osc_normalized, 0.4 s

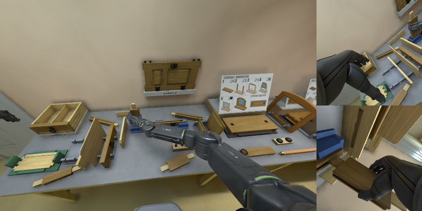R 635 107 159, 96 0 -27, -1 100 -5, 53, tips 11 7 105, 17 73 105, 3 73 105, -11 72 102, -24 74 92. L 362 468 430, 0 0 -100, -100 0 0, 81, tips 13 10 103, 18 -89 104, 3 -90 105, -11 -90 102, -24 -88 86. Base. Head -5 43. Camera 133 -5 716, 73 -7 -68, -9 -100 0

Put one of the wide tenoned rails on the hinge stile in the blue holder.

[0.001, 0.000, -0.008, 0.001, -0.003, 0.008, 0.06, 0.002, -0.034, 0.013, 0.000, 0.021, 0.006, -0.003, 0.015, 0.000, 0.000, 0.000, 0.000, 0.000, 0.000, 0.000, 0.000, 0.000, 0.000, 0.000, 0.000, 0.000, -1.00, 0.000, 0.000, 0.000, 0.000, 0.000, 0.000, 0.000, 0.000, 0.000, 0.000, 0.000, 0.000, 0.000, 0.000, 0.000, 0.000, 0.000, 0.000, 0.000, 0.000]
